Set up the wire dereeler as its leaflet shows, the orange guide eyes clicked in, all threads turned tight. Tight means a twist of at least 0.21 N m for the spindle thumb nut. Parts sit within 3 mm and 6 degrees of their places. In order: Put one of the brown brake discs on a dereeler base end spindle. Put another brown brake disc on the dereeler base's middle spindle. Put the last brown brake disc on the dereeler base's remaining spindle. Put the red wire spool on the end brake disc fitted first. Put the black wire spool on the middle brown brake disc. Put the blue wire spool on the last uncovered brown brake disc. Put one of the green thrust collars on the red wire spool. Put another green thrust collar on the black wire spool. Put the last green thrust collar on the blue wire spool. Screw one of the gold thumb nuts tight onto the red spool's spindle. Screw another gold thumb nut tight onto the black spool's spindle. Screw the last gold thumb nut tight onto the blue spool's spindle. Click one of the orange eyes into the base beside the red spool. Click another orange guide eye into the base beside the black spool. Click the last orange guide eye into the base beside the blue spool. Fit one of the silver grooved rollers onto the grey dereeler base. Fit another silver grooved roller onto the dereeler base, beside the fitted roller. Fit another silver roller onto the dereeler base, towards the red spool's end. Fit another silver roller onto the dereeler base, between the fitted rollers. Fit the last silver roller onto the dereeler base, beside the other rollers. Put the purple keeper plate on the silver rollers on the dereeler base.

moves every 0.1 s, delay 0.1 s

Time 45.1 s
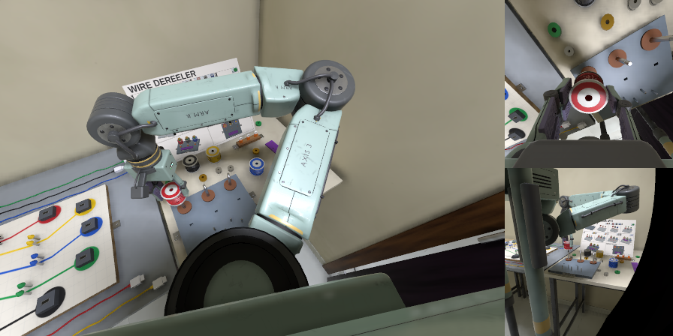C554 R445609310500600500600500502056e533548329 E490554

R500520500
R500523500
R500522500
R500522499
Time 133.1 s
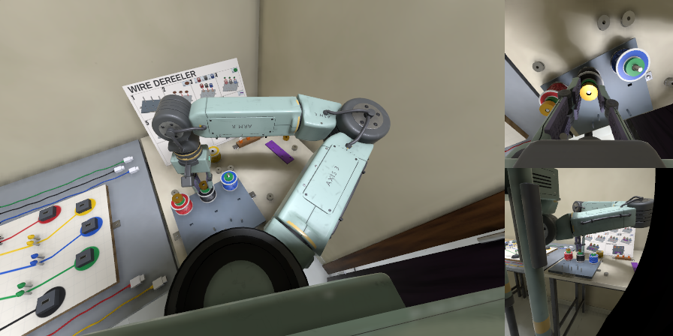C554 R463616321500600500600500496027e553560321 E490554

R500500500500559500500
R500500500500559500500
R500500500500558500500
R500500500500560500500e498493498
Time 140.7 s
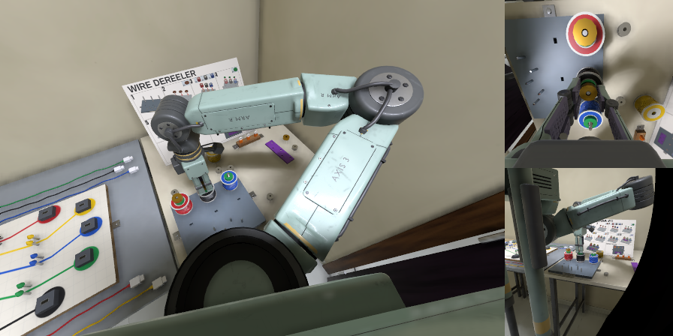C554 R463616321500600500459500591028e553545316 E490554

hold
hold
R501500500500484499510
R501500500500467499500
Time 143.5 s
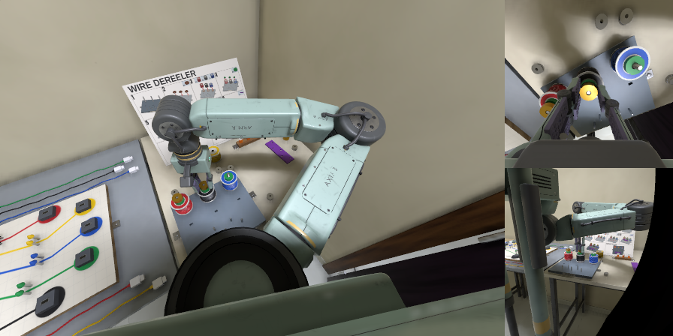C554 R463616321500600500600500496028e553563322 E490554

R500500500500558500500
R500500501500557500500
R500500501500557500500
R500500501500558500500
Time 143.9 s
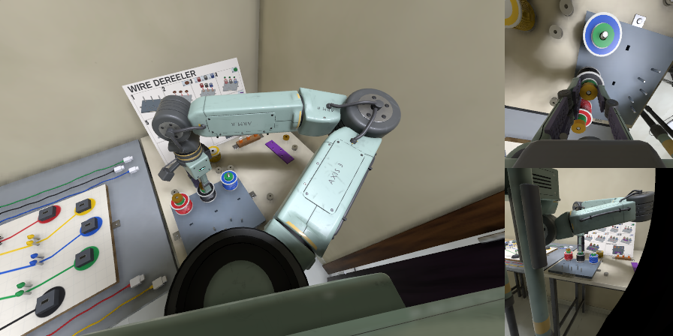C554 R463616321500600500563500422027e554555320 E490554

R500500501500558499500
R500500501500558499500e498487497
R500500500500559499500e499494499
R500500500500559500500e500497499
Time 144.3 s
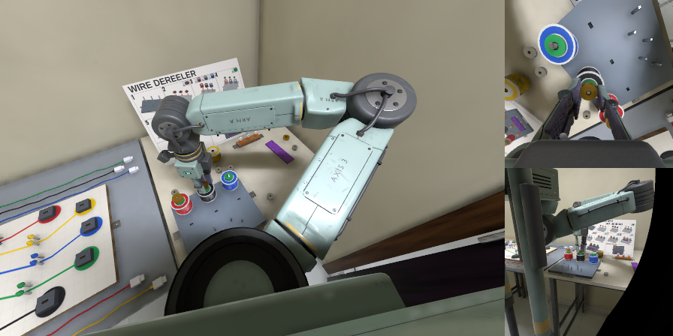C554 R463617321500600500480500402027e553548317 E490554

R500500500500557500500e500501500
R501500500500558500500e500497498
R501500500500558500500e500502500
R500500500500557499500e500499501
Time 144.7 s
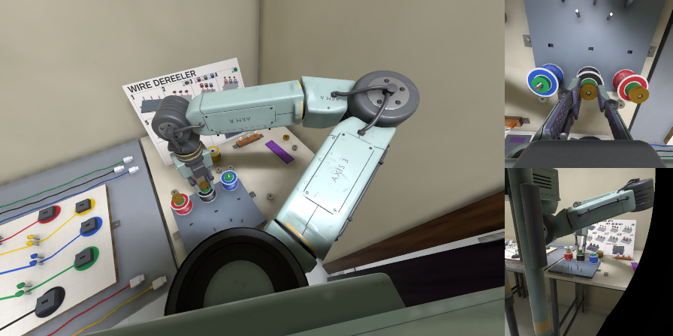C554 R463617321500600500413500451027e553547316 E490554

R500500500500558499500e500502502
R500500500500558500500e500498499
R500500499500558500500e500501500
R500500499500558500500e500499500
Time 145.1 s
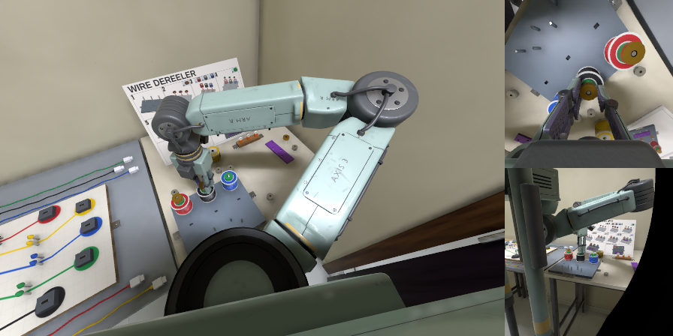C554 R463617321500600500406500534027e553547317 E490554

R500500499500559500500
R500500500500493500500
hold
hold
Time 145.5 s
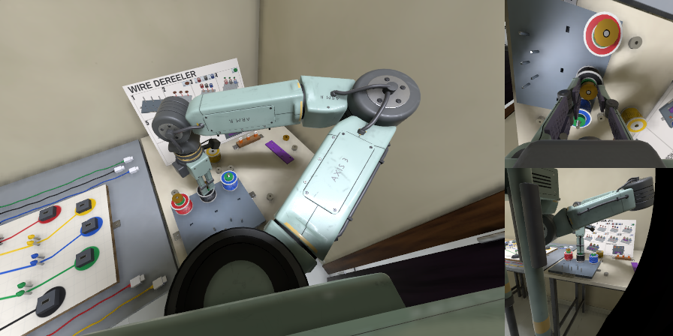C554 R463617322500600501421500562028e553546317 E490554

hold
hold
R500500499500505500500
R500500499500512500500
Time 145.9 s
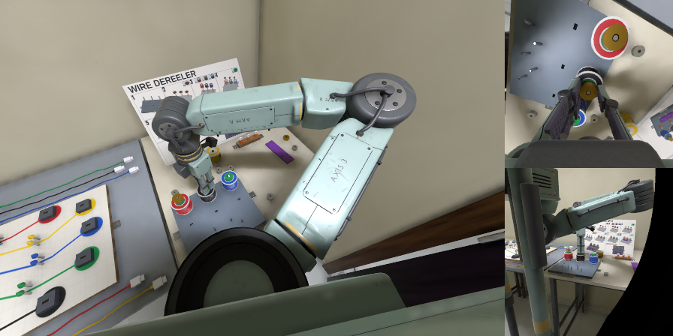C554 R463617321500600500419500559027e553548317 E490554

R500499499500516500500
R500499499500516500500
R500499499499510501500
hold
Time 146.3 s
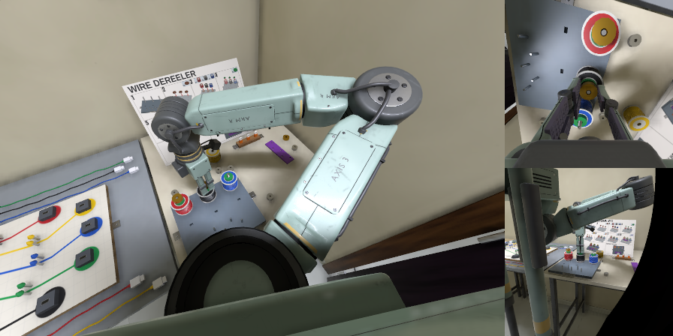C554 R463617321500600501432500574027e553545316 E490554

hold
R499499499500508500500
R499499499500514500500
R499499499500517500500e499502501
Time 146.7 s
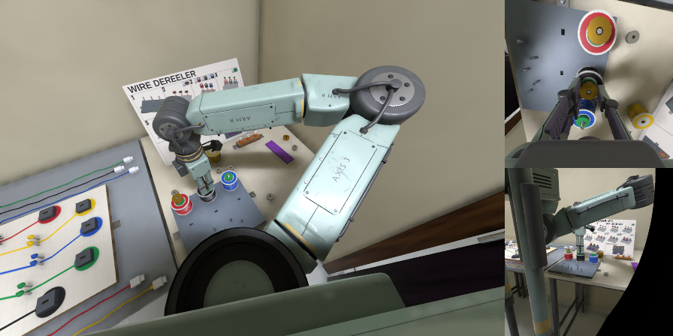C554 R463617321500600500438500579027e553544316 E490554

R499499499500517500500e501511504
R499499500500512501500
hold
hold
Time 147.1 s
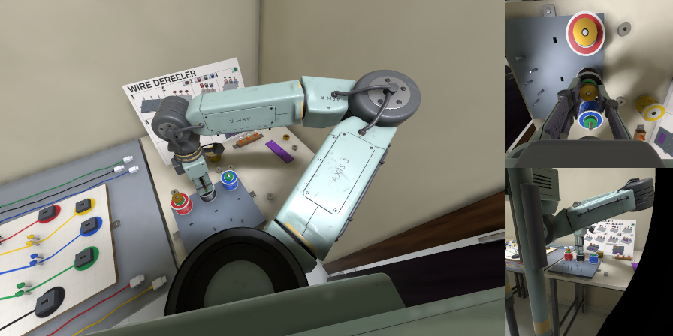C554 R463617321500600500454500589027e553546316 E490554

R500499500500507499500
R500499500500514499500
R501499500500517500500e500496498
R501499500500516500500
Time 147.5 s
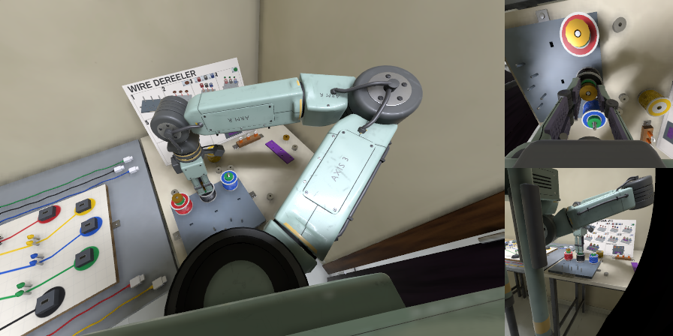C554 R463617321500600500465500594027e552544316 E490554

R500499500499510500500
R500499500500504500500
hold
R500499500500501500500
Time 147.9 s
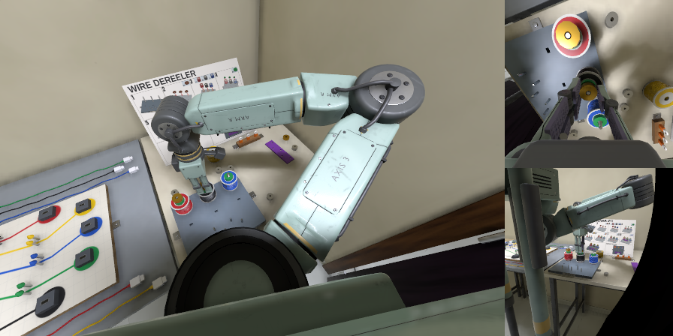C554 R463617321500600500476500597027e553544316 E490554

R500499500500498500511
R500499500500485500500
R500499500500471500500
R500500500500462500500
R500500500500459500500
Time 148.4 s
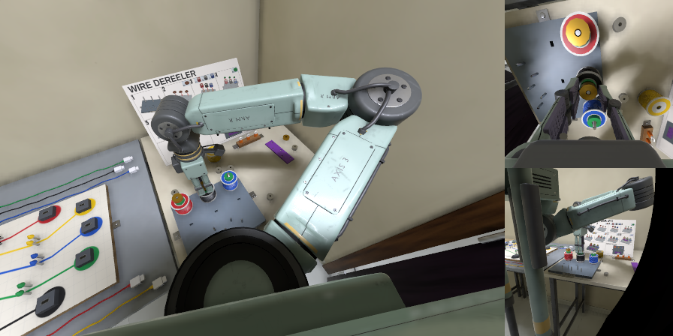C554 R463616321500600500456500590037e553546317 E490554

R500500500500459500500e502519506
R500500500500458500500
R500501499500457500500
R500500500500464500480
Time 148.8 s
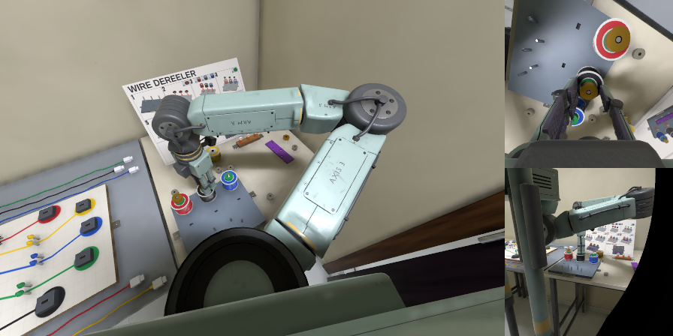C554 R463616321500600500412500547038e554553319 E490554

R500500500500491500500
R499500500500520500500
R500500500500528500500
R500500500500523500500e500494498
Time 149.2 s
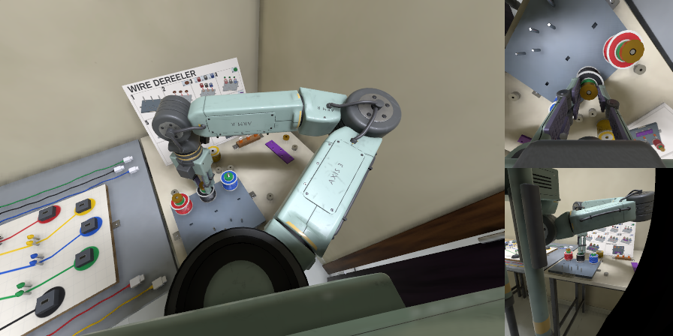C554 R463616321500600500406500533029e553554319 E490554

R501500500500513500500
R501500500500505500500
hold
hold
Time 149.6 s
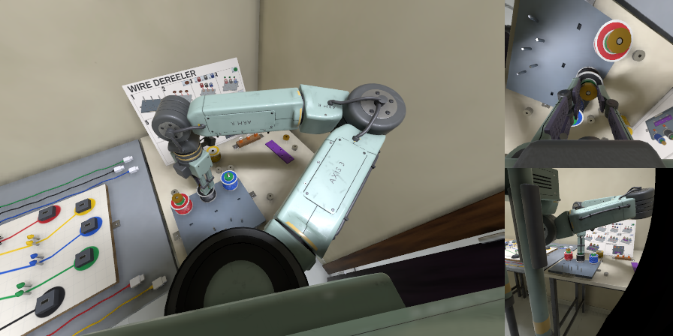C554 R463616321500600500415500552027e554553319 E490554

R500499500500507500500
R500499500500514500500
R500499500500517500500
R500499500500516500500
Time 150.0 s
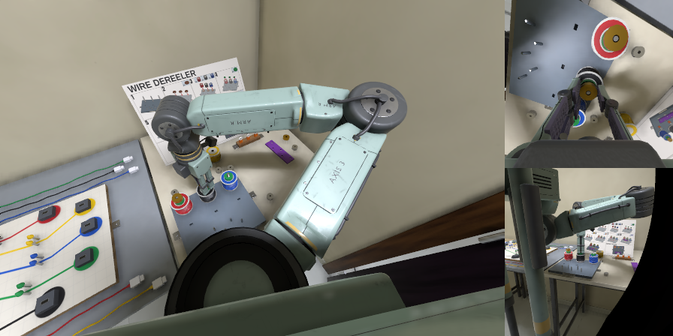C554 R463616321500600500420500560027e553552318 E490554

R500499499500511500500
hold
R499499499
hold
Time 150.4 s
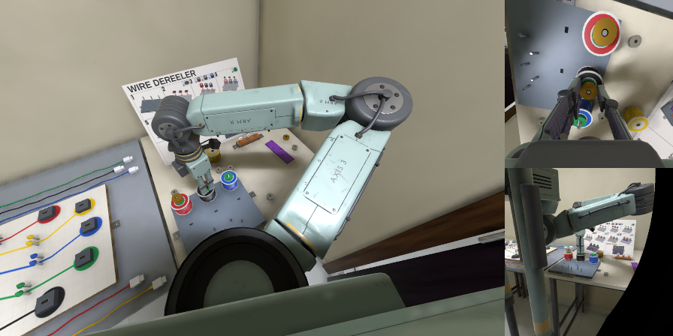C554 R463616321500600501430500572027e553549318 E490554

R499499499499501500500
R499499499499507500500
R499499499499512500500
R499499499500509501500
R498499499500504501500
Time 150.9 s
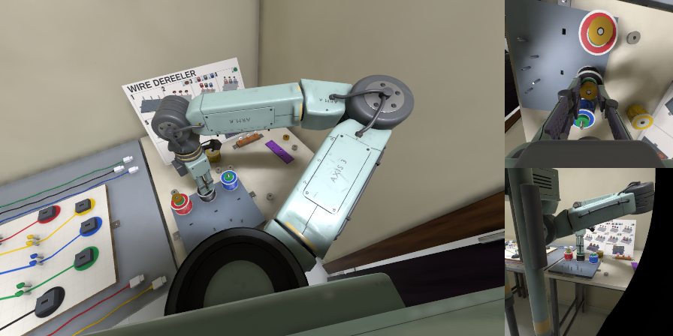C554 R463616321501600500437501577027e553548317 E490554

hold
hold
R500500500500500500500
hold
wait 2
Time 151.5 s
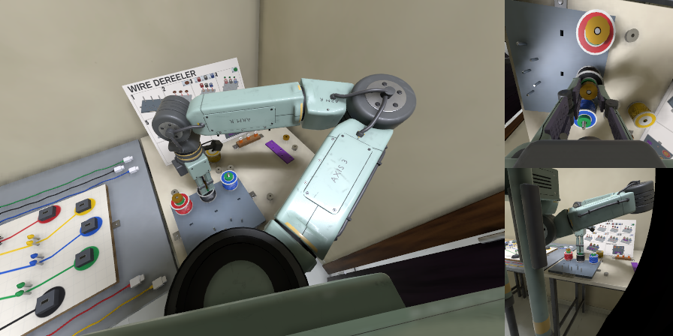C554 R464617321500600500438500579027e553548317 E490554

R500500500
hold
hold
hold
R500500500500500500513
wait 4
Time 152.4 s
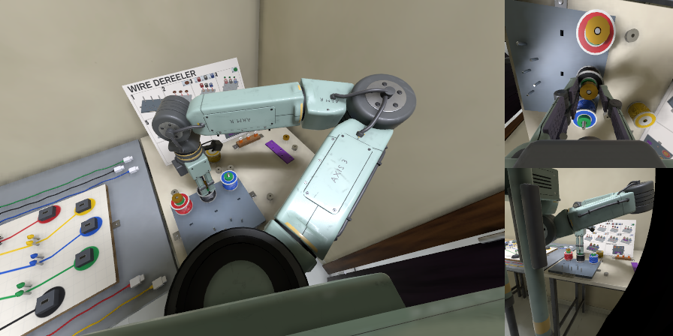C554 R464617321500600500438500579039e553548317 E490554

hold
R500497500
R499486500500501500500
R500477501500500500500
R506477505500494500500
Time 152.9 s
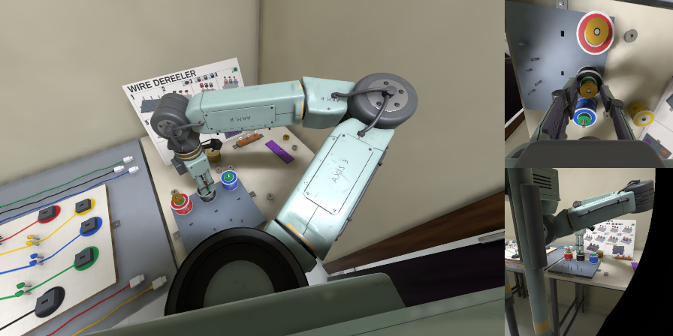C554 R463614321500600500439500579040e553547316 E490554

R514483513499486500503
R527493526499472500500
R537501537500461500500
R543507542500455500500
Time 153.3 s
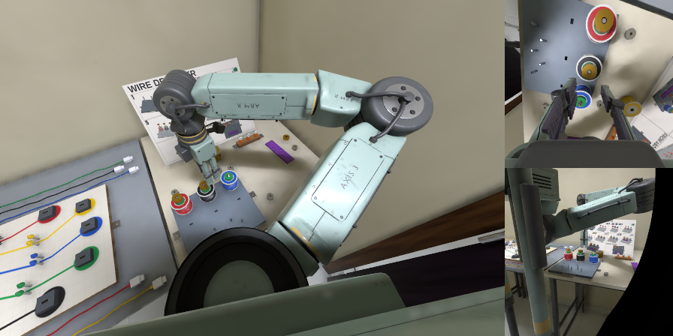C554 R469607327500600500423500564043e559549313 E490554

R545509542500453500500e522537487
R545511542500453500500
R544512543501453500500
R545512544501453500500
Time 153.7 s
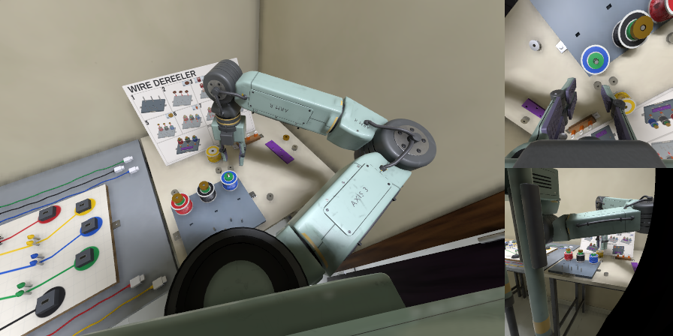C554 R488610345499600499400499501043e568565307 E490554

R545513543501453499500e508504490
R543514542501454499500e505498493
R543513542501454500500
R545515543501454500500
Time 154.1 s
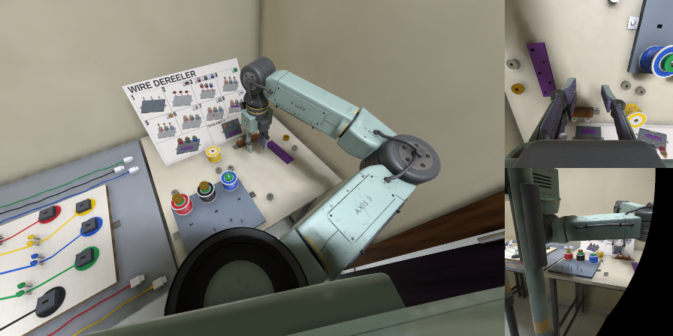C554 R507615364500600499422499437043e572569303 E490554

R544515542502455500500
R544515543502454499500
R542516542501455499500
R537516537501460499500
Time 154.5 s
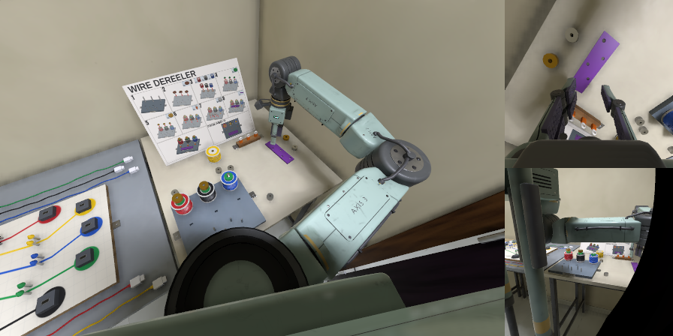C554 R526622382499600499479499402043e571573305 E490554

R530514530501467500500
R520511520501479499500
R510509511502489499500
hold
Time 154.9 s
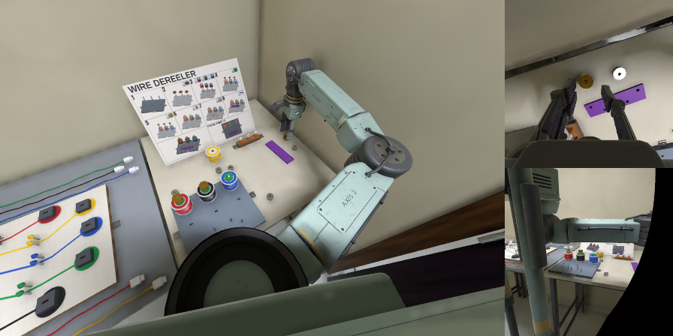C554 R539627394499600498526499403043e567575310 E490554

R500502501
hold
hold
hold
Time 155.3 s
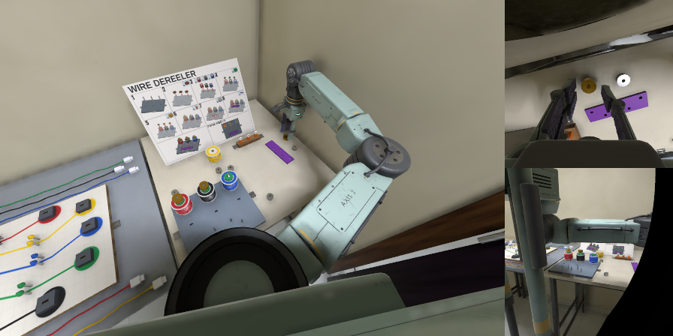C554 R540629395500600500530500404043e567576310 E490554

R500510500
R499518500
R499517500
R499509501500500500479
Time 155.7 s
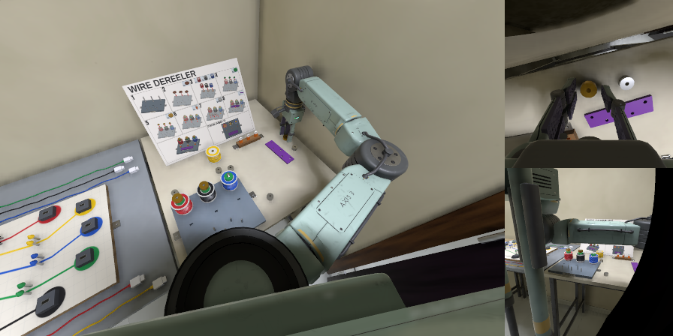C554 R539634395500600500529500404043e567577309 E490554

R500503500
hold
hold
hold
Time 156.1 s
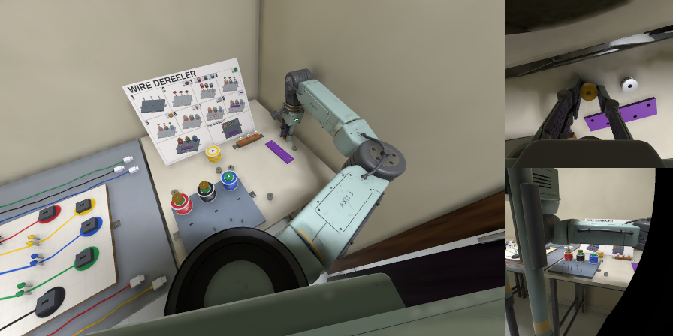C554 R539635395500600500529500404028e567579310 E490554

hold
R500498500500500500494
R500487500
R498475498500498500500
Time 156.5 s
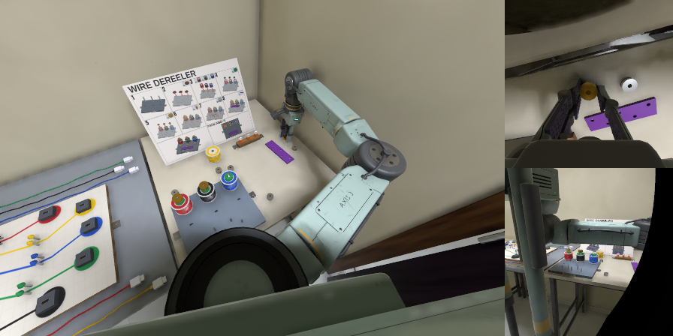C554 R539635395500600500529500404027e567578309 E490554

R489467489500488500500
R479464478500477500500
R470466467499467500500e509489488
R464471460499461500500e509484486
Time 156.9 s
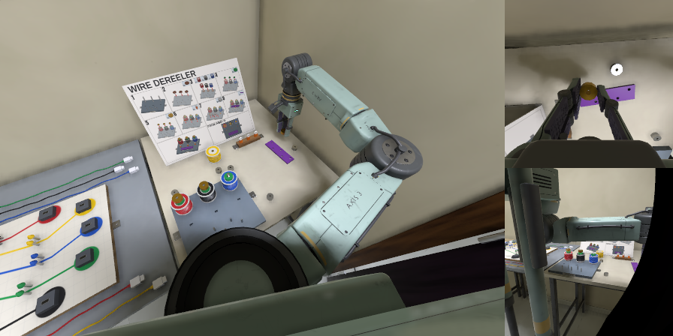C554 R533621389500600501551501414027e569572307 E490554

R458476456499456501500e507477487
R459480455498455501500
R457482454499453501500e503485492
R457485453499453500500e501481493
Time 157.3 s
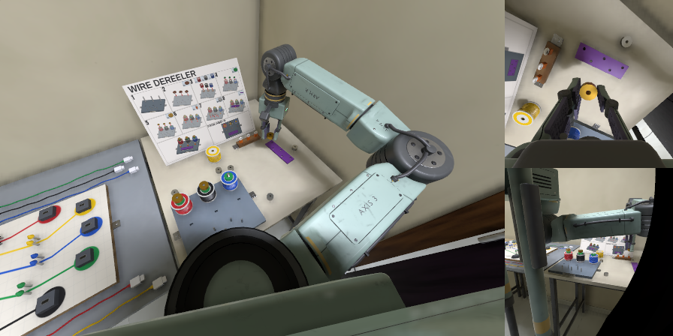C554 R516610370500600501593500462027e573565302 E490554

R456488452499453500500e498485498
R456490453499453501500
R455494453499452501500
R456498453499453501500
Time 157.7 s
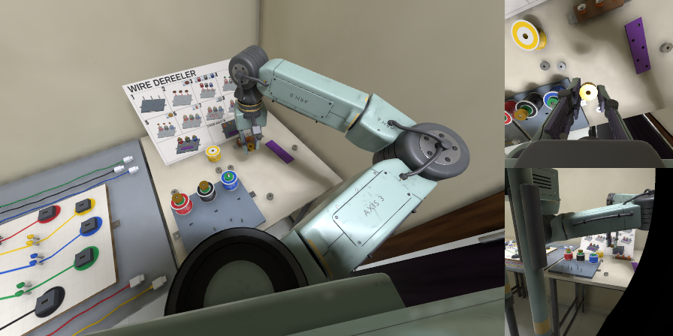C554 R498605350500600501595499530027e572559300 E490554

R460505458499457500500
R468512466499465500500
R481515480499479501500
R492514491499491501500
